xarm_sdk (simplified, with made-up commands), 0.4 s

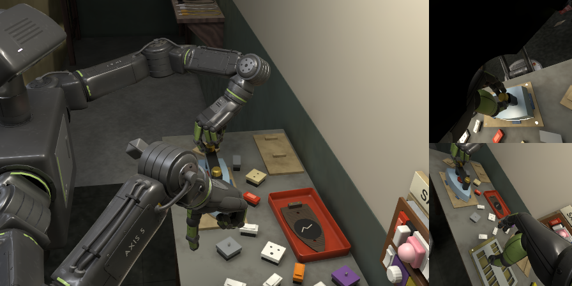R 378 -276 212, 0 0 -100, 82 57 0, 68, tips 15 5 125, 24 88 126, 6 88 126, -10 40 66, -21 39 59. L 439 116 127, 1 -1 -100, 95 31 0, 15, tips 16 -32 125, 25 -62 125, 7 -62 126, -10 -43 56, -22 -42 51. Base. Camera 271 -856 782, 15 82 -55, 99 -16 3
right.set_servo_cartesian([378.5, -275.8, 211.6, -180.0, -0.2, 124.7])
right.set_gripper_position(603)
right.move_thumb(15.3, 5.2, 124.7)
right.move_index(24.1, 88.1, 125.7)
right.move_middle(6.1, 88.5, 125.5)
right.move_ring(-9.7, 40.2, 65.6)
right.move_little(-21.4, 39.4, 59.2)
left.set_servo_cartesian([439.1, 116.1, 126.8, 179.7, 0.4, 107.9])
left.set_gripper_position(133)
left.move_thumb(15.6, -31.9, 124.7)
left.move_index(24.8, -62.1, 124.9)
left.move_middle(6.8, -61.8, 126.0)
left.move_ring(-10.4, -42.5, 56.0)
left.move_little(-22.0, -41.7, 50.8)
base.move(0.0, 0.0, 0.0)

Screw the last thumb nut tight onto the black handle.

right.set_servo_cartesian([378.2, -276.2, 211.8, -180.0, -0.2, 124.7])
right.set_gripper_position(604)
right.move_thumb(15.2, 4.7, 124.7)
right.move_index(24.2, 88.3, 125.7)
right.move_middle(6.1, 89.4, 125.5)
right.move_little(-21.0, 39.5, 59.3)
left.set_servo_cartesian([437.8, 115.5, 126.5, 179.8, 0.1, 68.0])
left.set_gripper_position(1)
left.move_thumb(15.4, -48.0, 119.8)
left.move_index(22.7, -54.6, 123.1)
left.move_middle(5.8, -54.4, 123.4)
left.move_ring(-10.2, -42.4, 56.2)
left.move_little(-21.2, -40.9, 51.2)
base.move(0.0, 0.1, 0.0)
